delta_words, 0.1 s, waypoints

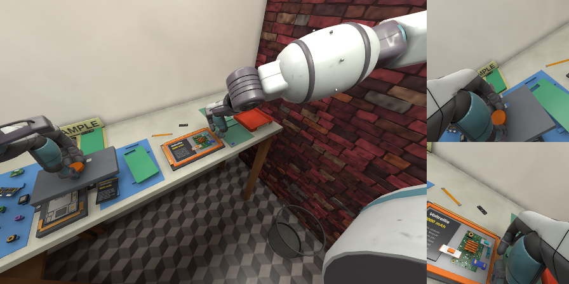R 10 387 444, 0 100 0, -42 0 91, 2, tips 23 42 134, 27 74 136, 9 54 86. L -360 310 225, 1 100 3, 53 2 -85, 28, tips 21 -35 153, 33 -83 155, 9 -83 154. Base. Camera 428, 0 70 71, 100 0 0

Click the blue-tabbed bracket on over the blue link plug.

R right 55 down 6 near 23 ccw 1 tipright 1 open 1t500499500i500500500m500501506 L up 1 tipaway 0 close 16t501489498i499506499m500504499 B500500500
